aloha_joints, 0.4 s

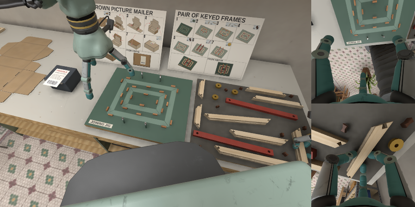R joints 33 109 -83 105 -97 45 -78, 173 -620 29, 0 -1 -100, -48 -88 1, 33, tips 0 -26 147, 18 11 147, -23 13 146. L joints 108 27 -93 107 -109 110 -46, 444 85 279, 0 0 -100, 0 -100 0, 142, tips 0 82 147, 71 -41 147, -71 -41 147. Torso joints 439. Base. Head -10 55. Camera 95 -15 603, 56 -9 -83, -17 -99 0
[1.885, 0.472, -1.625, 1.872, -1.896, 1.915, -0.796, 1.00, 0.000, 0.082, 0.147, 0.071, -0.041, 0.147, -0.071, -0.041, 0.147, 0.571, 1.896, -1.455, 1.841, -1.686, 0.794, -1.357, 0.23, 0.000, -0.026, 0.147, 0.018, 0.011, 0.147, -0.023, 0.013, 0.146, 0.439, 0.000, 0.000, 0.000, -0.168, 0.967]

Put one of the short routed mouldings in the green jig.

[1.885, 0.473, -1.625, 1.872, -1.896, 1.915, -0.796, 1.00, 0.000, 0.082, 0.147, 0.071, -0.041, 0.147, -0.071, -0.041, 0.147, 0.570, 1.896, -1.455, 1.841, -1.687, 0.794, -1.356, 0.06, 0.000, 0.005, 0.129, -0.016, -0.009, 0.120, 0.013, -0.008, 0.121, 0.439, 0.000, 0.000, 0.000, -0.168, 0.967]
